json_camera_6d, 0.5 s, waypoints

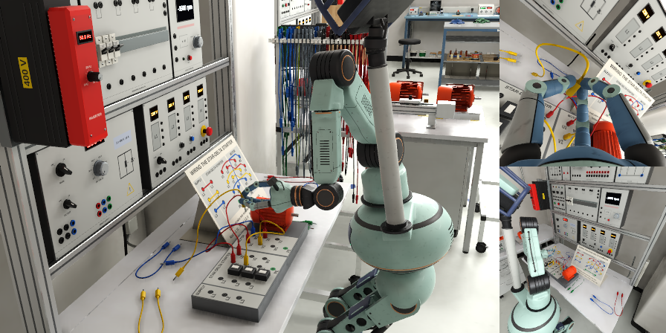R -12 91 1506, -92 4 39, 33 -49 81, 5, tips 0 -20 145, 5 1 146, -5 2 147. Base. Camera 881, -3 -93 -36
{"arm": {"position": [-0.012, 0.091, 1.506], "rotation": [-0.226, -0.872, -0.435, 0.326, -0.488, 0.810], "gripper": 0.005, "thumb": [0.000, -0.020, 0.145], "index": [0.005, 0.001, 0.146], "middle": [-0.005, 0.002, 0.147]}, "base": [0.000, 0.000, 0.000]}

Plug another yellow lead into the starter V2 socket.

{"arm": {"position": [0.031, 0.202, 1.549], "rotation": [-0.217, -0.869, -0.444, 0.331, -0.493, 0.804], "gripper": 0.013, "thumb": [0.000, -0.008, 0.140], "index": [-0.014, -0.008, 0.133], "middle": [0.015, -0.009, 0.133]}, "base": [0.000, 0.000, 0.000]}
